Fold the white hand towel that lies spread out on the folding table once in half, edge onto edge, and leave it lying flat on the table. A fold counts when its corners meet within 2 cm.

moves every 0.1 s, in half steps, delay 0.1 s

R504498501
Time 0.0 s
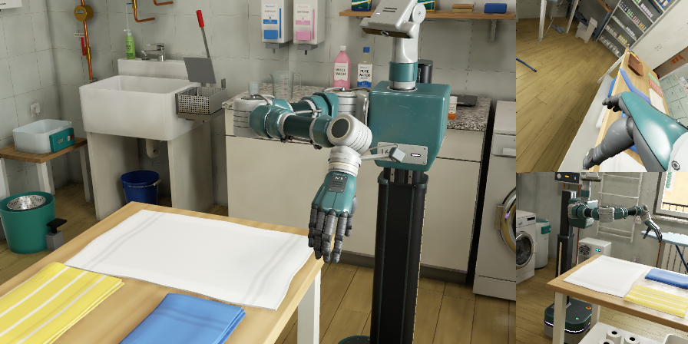C520 R539633509500600499461500408096t515488623i521606624m504606625r487607622l472604602e496591598

Rm500498500
Ri498500500m500481499r500489501l500498501
R502500502i496500500m500456485r500458494l502476507
Ri495500500m502444462r502436467l506446496
Rm502458456r503448447l507438468
Ri498500500m502481468r502475456l504462454
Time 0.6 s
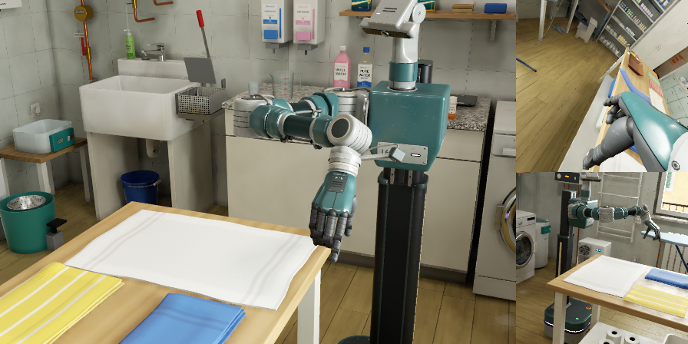C520 R539633509500600500461500408073t515488623i516605624m505548592r489543592l477551598e496591598

Rr501496479l502488462
Rm500499494r500500495l500500484
Ri500499500m500500495r500501495l501500494
Rt500506501i499494501
Rt500511501i499489501
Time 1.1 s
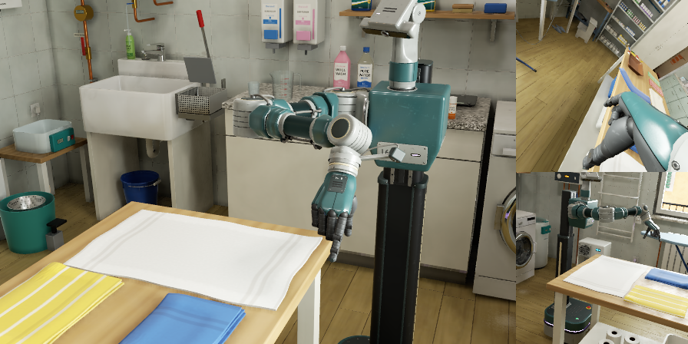C520 R539633509500600500461500408069t515489623i515603624m506543575r490540567l479539560e496591598

Rt500512501i500485501
Rt500513500i500486500
Rt500513500i500494500
Rt500506500i500495500
Ri500498500
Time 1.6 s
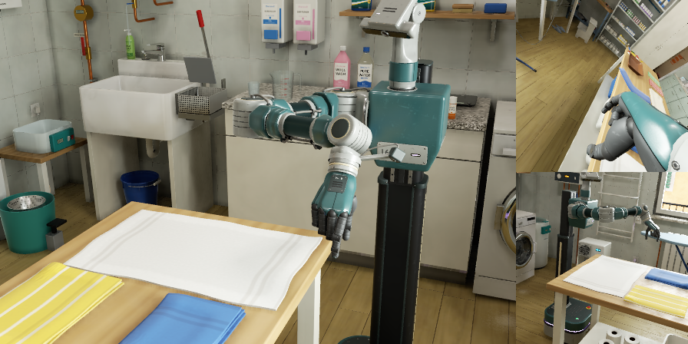C520 R539633509500600500461500408042t515508624i515587625m506543574r490540567l479539559e496591598

Rt500506500i500491500m500500499r500501499
Rt500503500i500498500m500500501
Rt500507500i500493500m500500499r500500499
Rt500499500i500503500m500500501r500500501
Rr500500501
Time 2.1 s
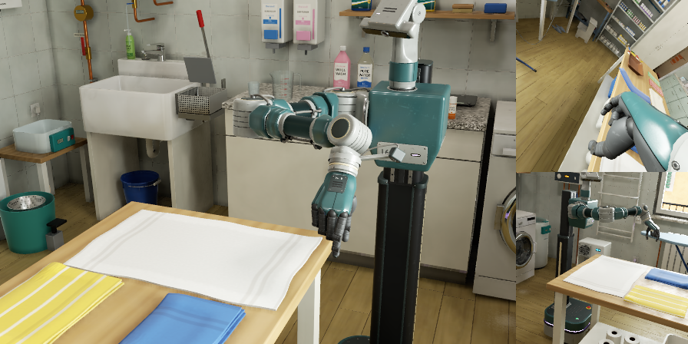C520 R539633509500600500461500408033t515513624i515579625m506543574r490540566l479539559e496591598

hold
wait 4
R506498503
hold
hold
hold
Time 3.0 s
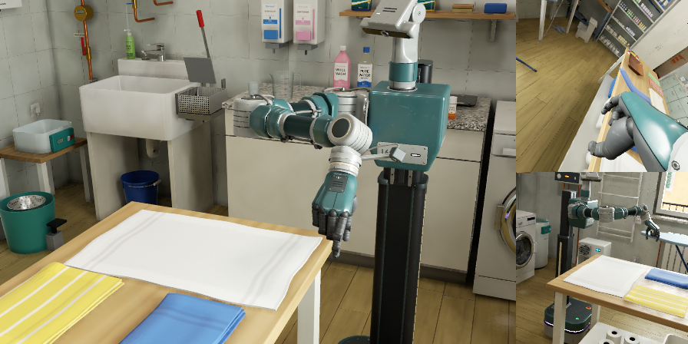C520 R539633509500600500461500408038t515510624i515583625m506543575r490540567l479539559e496591598

R502494500
R502484500e500486500
R504470501e500472500
R504456501e500462500
R504448503e500456500
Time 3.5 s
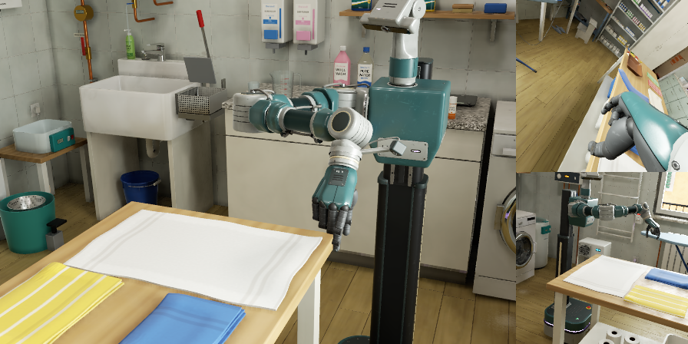C520 R539627509500600500461500408038t515510624i515583625m506543575r490540567l479539559e496585597

R502448502e500454500
R502454500e500456500
R502458500e500460500
R504460501e500462500
R504458503e500462500
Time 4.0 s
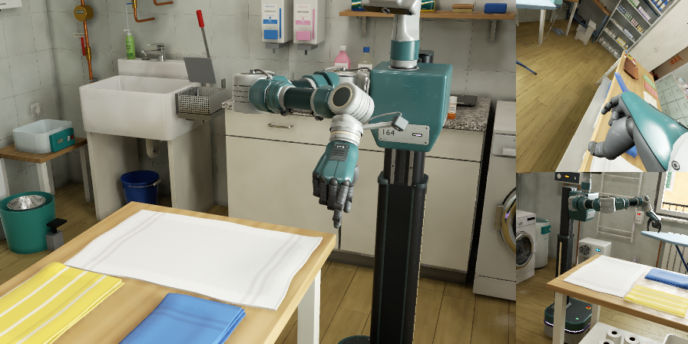C520 R539616509500600500461500408038t515510624i515583625m506543575r490540567l479539559e496575598

R504460503e500464500
R502464500e500466500
R502468500e500468498
R504460501e500464498
R504460503e500460500
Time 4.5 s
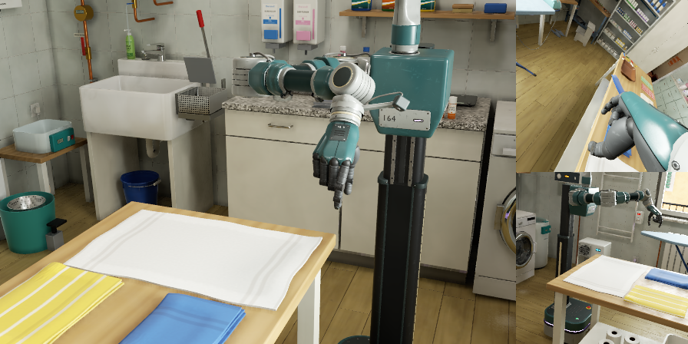C520 R539605509500600500461500408038t515510624i515583625m506543575r490540567l479539559e496563597

R504468503e500466500
Re498482500
hold
R502500500
hold
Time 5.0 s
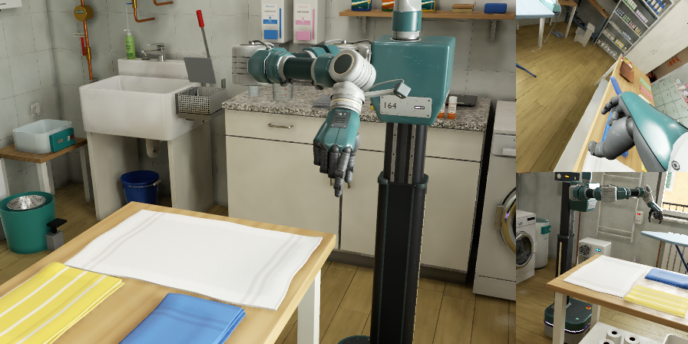C520 R539601509500600500461500408038t515510624i515583625m506543575r490540567l479539559e496558598

hold
hold
R506498501
R510500502501500496500
R518504501500500490500
R526508503499500482500e498508502
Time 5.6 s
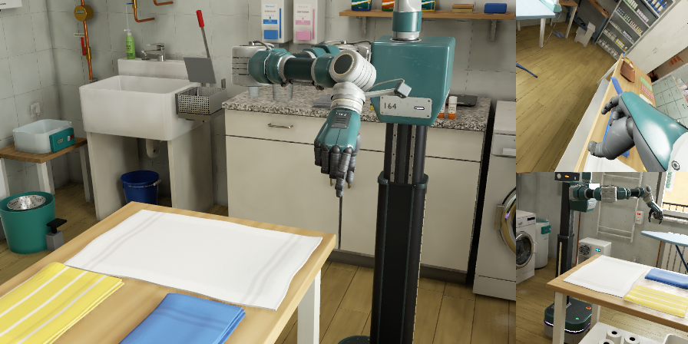C520 R540601509502600500461501408038t515510624i515583625m506543575r490540567l479539559e496559597

R534510502501502474500e498508502
R542510502502504466500e495516503
R553510501501504460500e496522501
R561508501503506452500e495522503
R567500502504508444500e495522503
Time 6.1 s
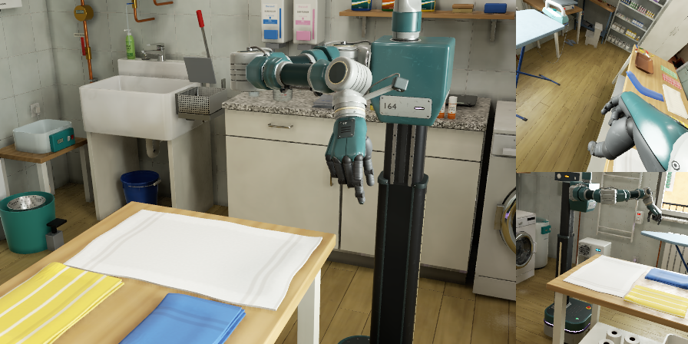C520 R552604509531595500461513409038t515510624i515583625m506543575r490540567l479539559e495562598

R569492500506512436500e493528507
R569480500507514430500e493530507
R567470498508518424500e493534507
R562456493511522417500e492536509
R553444487514528409500e492540511
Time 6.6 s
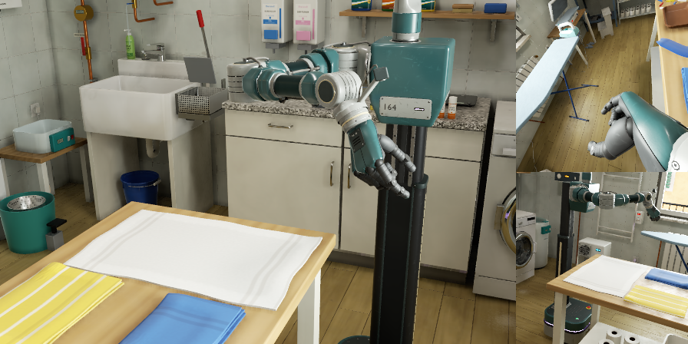C520 R571598509581558497467542415038t515510624i515583625m506543575r490540567l479539559e493569599

R536432480519532404500e494538509
R519424473522534402500e494538513
R502424468524536403500e496534509
R486426467524538403500e496530509
R472434466526538401500e496526509
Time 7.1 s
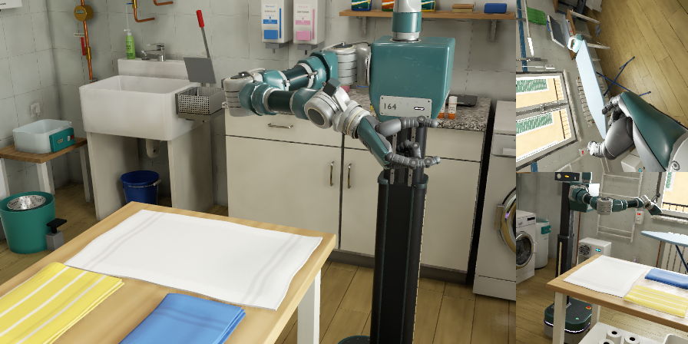C520 R576574500590470468502576435038t515510624i515583625m506543575r490540567l479539559e491579603

R457444466528536401500
R441456467530536402500
R428472469530536400500
R415490474531538396500e499522508
R406512479531538396500e499520508
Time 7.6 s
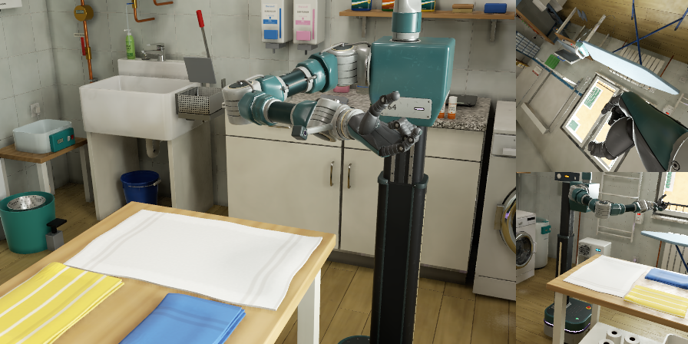C520 R555563489521430432553567447038t515510624i515583625m506543575r490540567l479539559e491584605

R399530486529540396500e501522506
R397552496527542395500e501526508
R399570508524544399500e501524508
R402588523522548400500e501522508
R406602536521554404500e501518506
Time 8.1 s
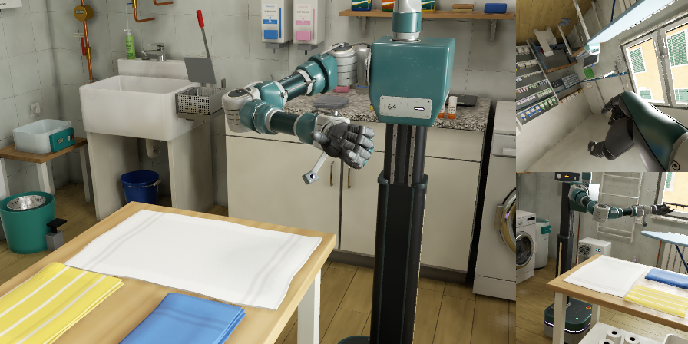C520 R527577488445463425573523435038t515510624i515583625m506543575r490540567l479539559e490588607

R410622549525558407500e501520508
R415634556532560414500e500522510
R426634552538550428500
R444620541541534442500
R462606532541520451500e504528511
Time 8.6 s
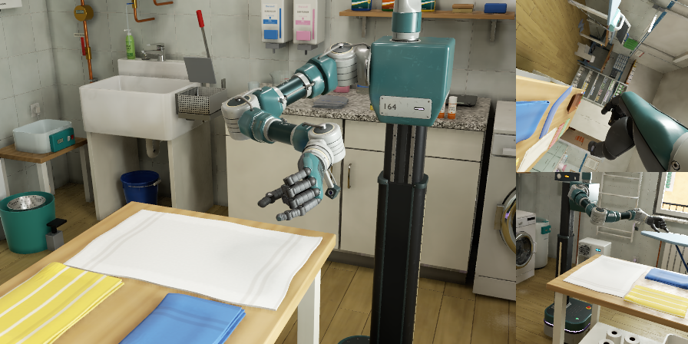C520 R502616503416542466538501408038t515510624i515583625m506543575r490540567l479539559e490595611

R475592526537512454500e504528511
R487582524533506453500e504526511
R493568525529504454500e502520513
R500560524523502453500e502520513
R504552523518502455500e502520513
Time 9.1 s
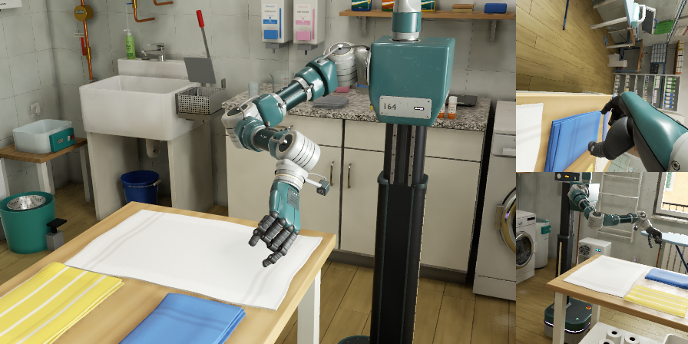C520 R499639510441580489536513408038t515510624i515583625m506543575r490540567l479539559e491601614

R508542522516502456500e502518513
R511532520511502459500e502516511
R513526519509502463500
R512520514506502465500
R510514510504502468500
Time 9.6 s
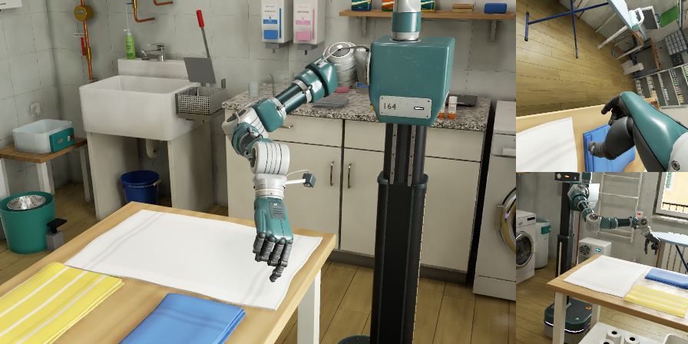C520 R502648515471596498539510408038t515510624i515583625m506543575r490540567l479539559e491605617

R508510510503502472500
R508508510502502476500
R509504506500502478500
R508500503499502482500
R506500503500500488500
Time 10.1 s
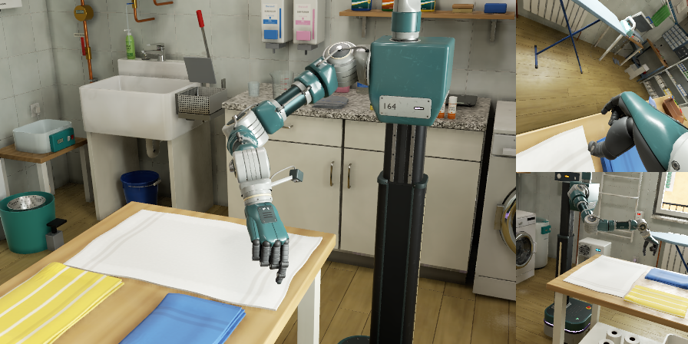C520 R504651517496600500538502408038t515510624i515583625m506543575r490540567l479539559e491608620

R506500503499500492500
hold
R504498503500500498500
hold
hold
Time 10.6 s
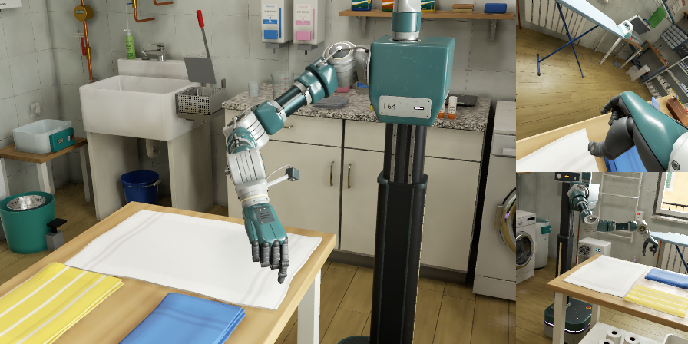C520 R505651517500600500538500408038t515510624i515583625m506543575r490540567l479539559e491608620

hold
R499520504
R497544506502500502500
R495562505504498503500
R495568503
R497564504502498502500
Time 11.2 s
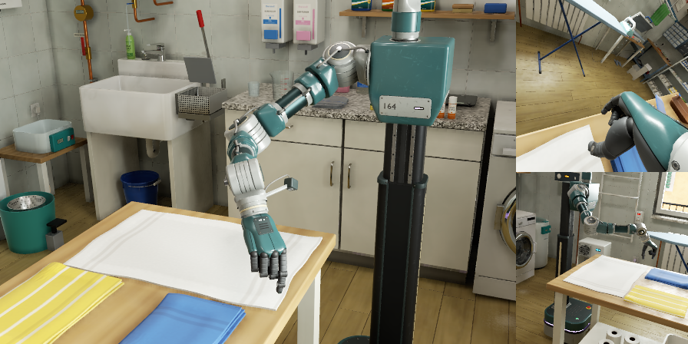C520 R504659517499600501539502408038t515510624i515583625m506543575r490540567l479539559e493611620

R501556504502498502500
R502542502
R504532501
R504518501
R501518504502500500500
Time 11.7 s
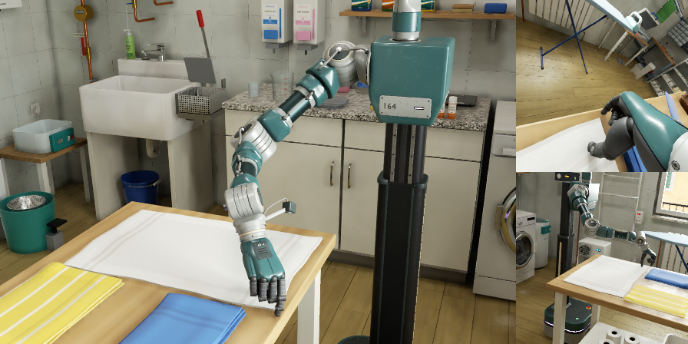C520 R503671517498600502540502408039t515508624i515582625m506543575r490540567l479539559e496615619

R501518504t500502500
Rt500503500
Rt500505500i500498500
R501514508i500497500r500500499
R500512512t500513500i501488500m500500498r500500498l500501499
R497510514t501525497i502476496m500500497r500500497l500500498
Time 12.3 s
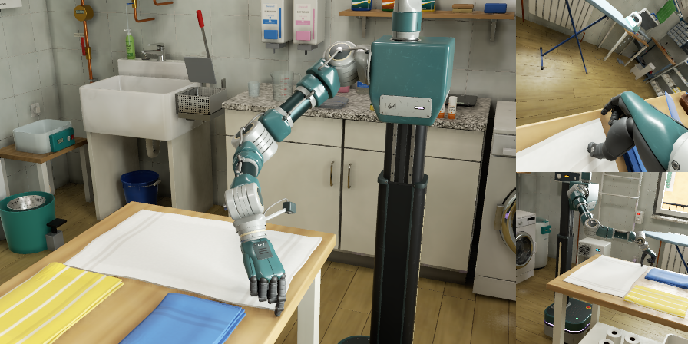C520 R503671518499600502540502408038t515509624i515581625m506543574r490540566l479539559e496615619

R497510516t502529496i503472495m500500497r500500497l501500497
R499510514t503538489i504468488m500500497r500500497l501500497
R502510511t503535488i504474489m500500497r500500497
R503508509t503524491i503484493m500500497r500500497l500500498
R500504510t502519493i503485494m500500497r500500497l500500498
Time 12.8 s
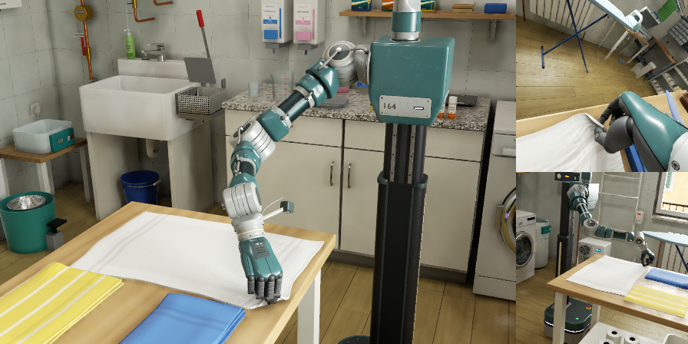C520 R502672520498600503540503408000t516537620i517552620m506543569r490540561l479539555e495615621

R500506512t502519493m500500497l500500498
R497506514t503522491i504481492m500500497r500501497l500501498
R497506516t503522490i504480491m500500497l500501498
R497506516t503525489i504477489m500500497r500501498
R497506514t504528487i505474487m500501498r500501498l500501499
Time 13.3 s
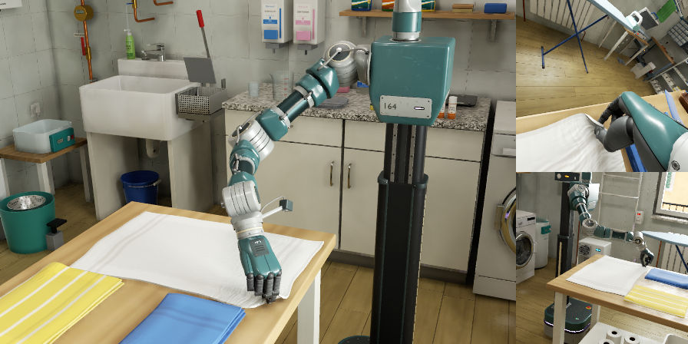C520 R501672522498600502540503408000t516538621i517553622m506544565r490541558l479540552e494615623

R497506514t504529486i505474486m500501498l500501499
R497508514t504531485i505473485m500501499r499501499
R497508514t504532484i506472484r499501499l500501499
hold
Ri506471483r500501499
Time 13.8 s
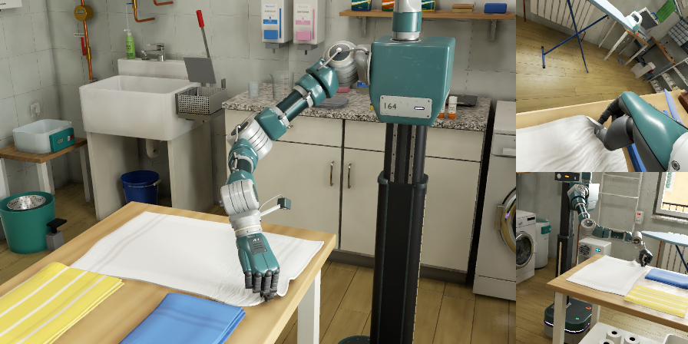C520 R501671524498600502540503408000t515538622i517552623m506545563r490542556l478542551e493615625

Rt504533483
Ri506471483r500501500
hold
R503504509502502500500
R503480515500512500500i506470482
R506452525500522500500t504534482
R507432540498530500500
R509436548498534500500t505535482i506471482
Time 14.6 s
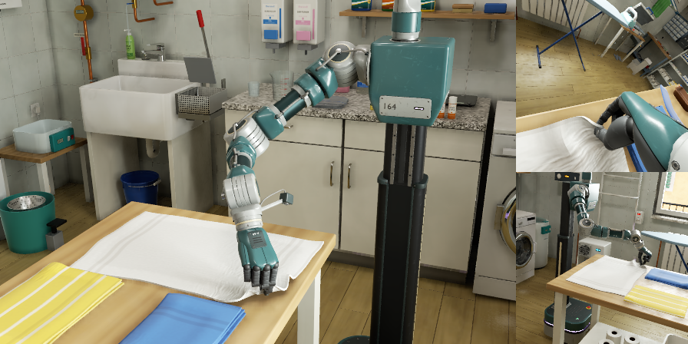C520 R501665527499600503530503405000t515537623i517550623m506545563r490543556l478542551e489613632

R506460534498524500500
hold
Rt505536481i506471481
hold
hold
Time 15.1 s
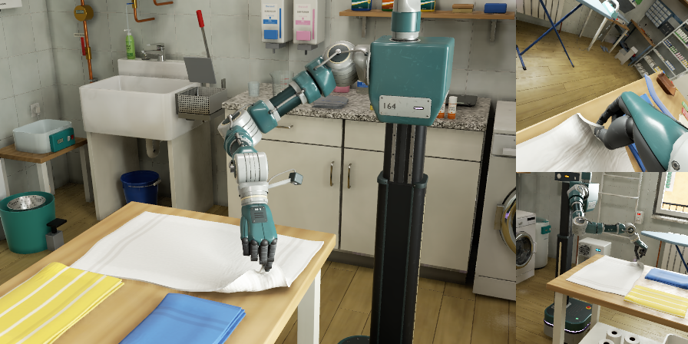C520 R501659533499600502517502401000t515538623i517549623m506545563r490543556l478542551e487611637

R504498503
hold
hold
R503498505500502500500
R503490517500514500500
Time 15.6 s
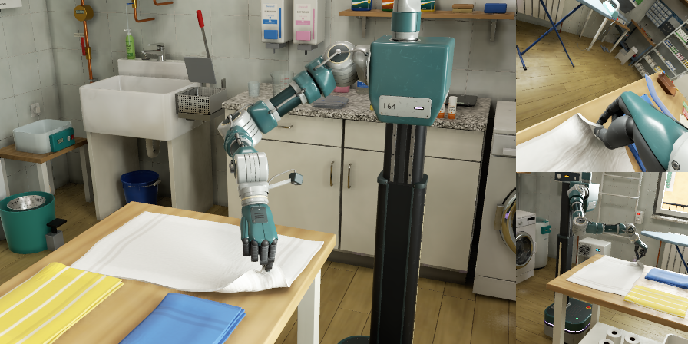C520 R501659533499600502517502401000t515538623i517549623m506545563r490543556l478542551e487611637

R502480533500528500500e486490532
R507476550500536500500e483486548
R513476563500538500500i506470481
R520478567500538502500
R524482567500536502500
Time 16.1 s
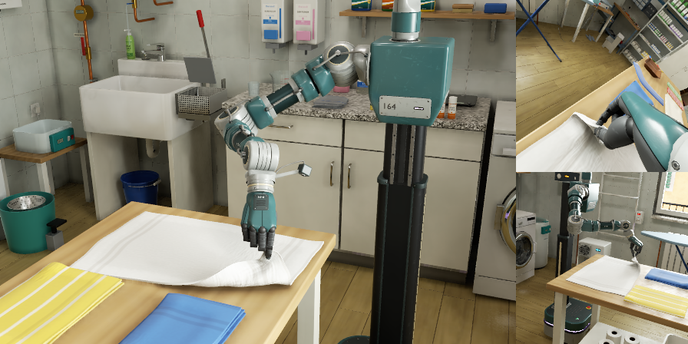C520 R502654542500600501493501400000t515537623i517549623m506545563r490543556l478542551e484609646

R529486566500536500500
R531490567500538500500t505537481
R535494565500538500500
R537498564500536500500
R540502562500536500500
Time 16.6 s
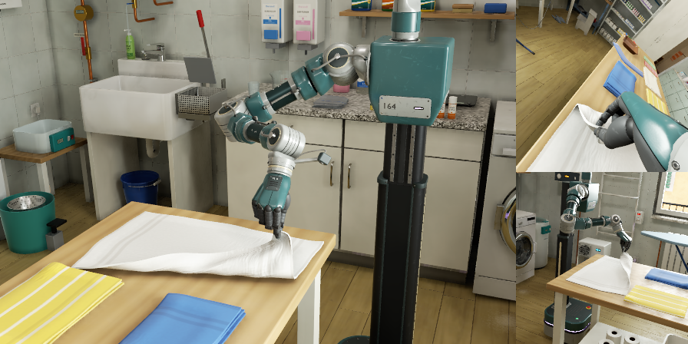C520 R510651562500600500457500410000t515537624i518549623m506545563r490543556l478542551e484609659

R542504560502538500500t505537480i506469480
R546508559502538500500
R549512556500536500500
R549516554500536500500t506538480e525540496
R552520550502536500500e532546490
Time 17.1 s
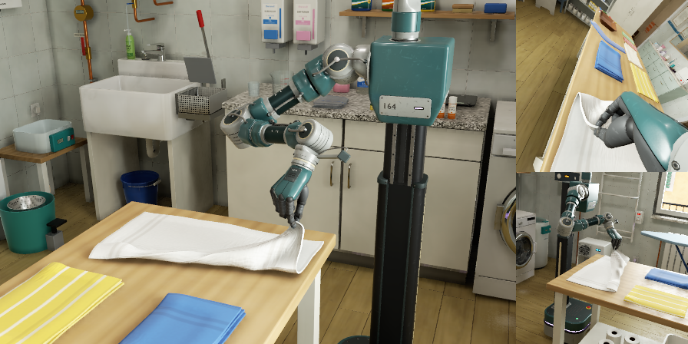C520 R521653577500600499429500429000t515537624i518549624m506545563r490543556l478542551e489618660

R555524545502536500500t505539479e543556486
R559526535500534500500e543552477
R554522518500524498500e498500443
R531514508500518498500e451436412
R511512506502518500500e438406405
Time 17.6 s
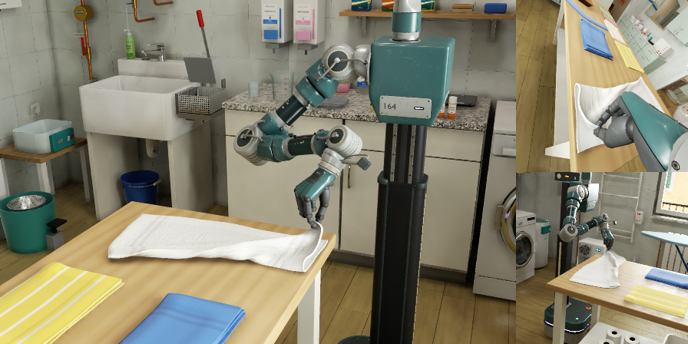C520 R535659586501600499413500451000t516536624i518549624m506545563r490543556l478542551e492622648

R508510510504516501500i507468479e454408406
R506506511504514501500e470418419
R501502508502510500500e484448454
R499500504e494478489
Re498492500
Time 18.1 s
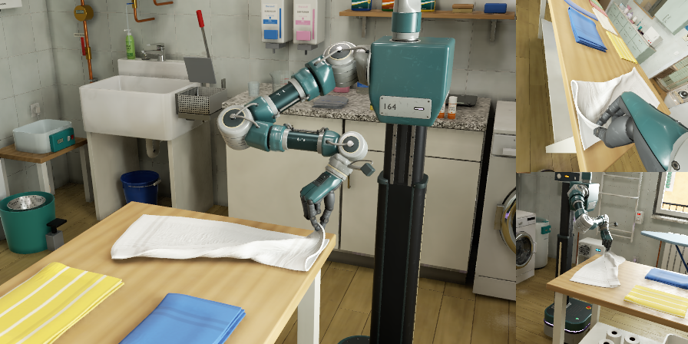C520 R535661587500600500407500462000t515536624i517549624m506545563r490543556l478542551e485606632

hold
hold
hold
R504502501
R513514504
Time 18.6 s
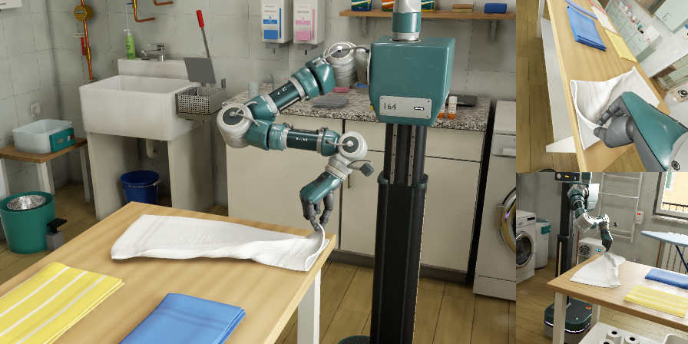C520 R535661588500600500407500462000t515536624i517549624m506545563r490543556l478542551e485606632

R523528506
R521532506
R513528504
R508516501
R506506501
